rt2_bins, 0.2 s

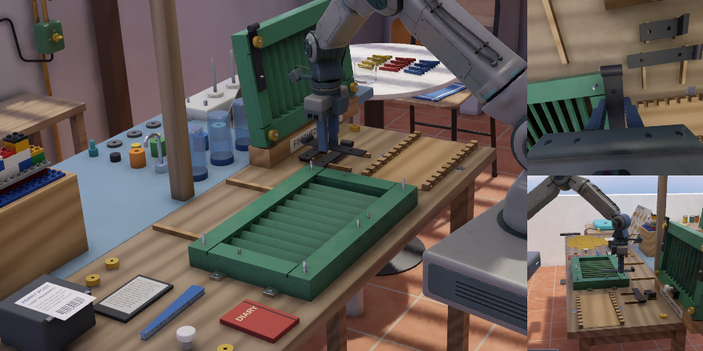R 624 -79 879, 0 -1 -100, 12 -99 1, 29. Base. Camera -575 1304 1608, 65 -64 -40, -72 -69 -6

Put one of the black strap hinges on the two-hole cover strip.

0 128 129 128 129 130 132 255 128 128 128
